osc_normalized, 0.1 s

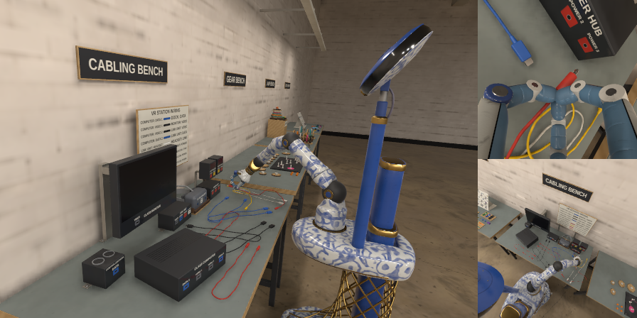R 665 -318 64, 64 0 -77, 31 -91 26, 0, tips 0 -9 133, 5 3 130, -7 6 134. Base. Camera 106 1380 702, 29 -93 -24, -95 -31 6

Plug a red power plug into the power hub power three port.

[0.056, 0.002, -0.037, 0.010, 0.013, 0.000, 0.67, 0.000, 0.000, 0.000, 0.000, 0.000, 0.000, 0.000, 0.000, 0.000, 0.000, 0.000, 0.000]
